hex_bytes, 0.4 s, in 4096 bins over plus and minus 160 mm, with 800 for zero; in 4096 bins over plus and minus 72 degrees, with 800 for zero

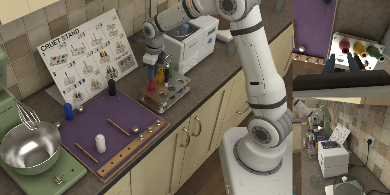R 39 856 997, 0 100 -1, 41 1 91, 32. Base. Camera 1011, 1 70 71, 100 -1 0

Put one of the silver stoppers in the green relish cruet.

5934329A8813748927B47800800800
